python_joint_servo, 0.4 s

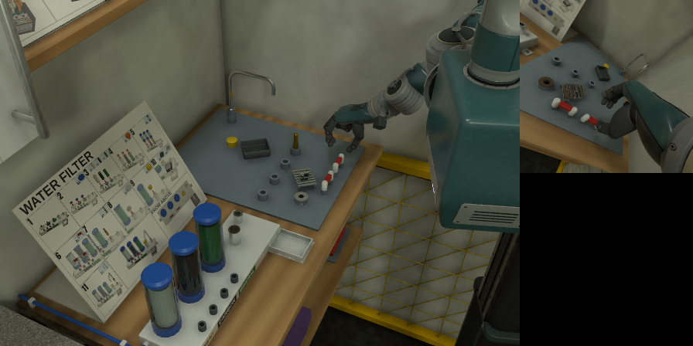R joints 78 122 -135 125 -31 -26 113, 227 -455 105, 16 -5 -99, 92 -34 17, 34, tips 15 22 124, 24 71 125, 6 71 125, -10 40 66, -21 39 59. Torso joints 852. Base. Camera 282 708 962, 10 -76 -64, -99 -12 -2
arm.servo_j([1.353, 2.131, -2.365, 2.188, -0.539, -0.446, 1.968])
arm.gripper.move(0.034)
arm.move_thumb(0.015, 0.022, 0.124)
arm.move_index(0.024, 0.071, 0.125)
arm.move_middle(0.006, 0.071, 0.125)
arm.move_ring(-0.010, 0.040, 0.066)
arm.move_little(-0.021, 0.039, 0.059)
torso.move(0.852)
base.move(0.000, 0.000, 0.000)

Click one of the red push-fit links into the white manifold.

arm.servo_j([1.450, 2.142, -2.470, 2.118, -0.661, -0.398, 2.034])
arm.move_ring(-0.009, 0.040, 0.066)
arm.move_little(-0.020, 0.039, 0.060)
